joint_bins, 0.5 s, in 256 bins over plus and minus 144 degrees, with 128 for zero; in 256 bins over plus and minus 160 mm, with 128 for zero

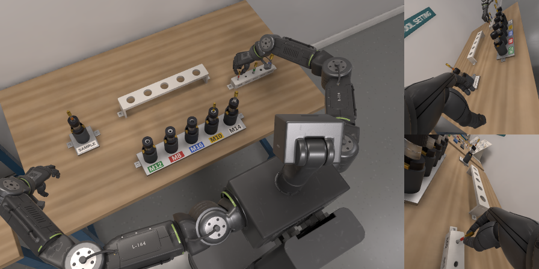R joints 83 46 -103 64 127 -48 -60, 614 -263 80, 0 0 -100, 50 87 0, 0, tips 13 31 105, 14 47 106, 5 37 58, -8 34 52, -18 33 47. L joints 122 86 -126 67 129 -73 -71, 444 564 202, 0 0 -100, -70 71 0, 51, tips 13 -8 105, 20 -71 105, 5 -71 106, -8 -34 56, -18 -33 50. Torso joints 773. Base. Camera -79 367 1284, 38 -26 -89, -48 -87 5

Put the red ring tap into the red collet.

129 129 128 129 127 127 129 0 127 128 128 128 128 128 128 128 127 128 129 128 128 129 128 128 128 128 128 128 128 128 162 128 128 128 128 128 128 128 128 128 128 128 128 128 128 128 128 128 128 128
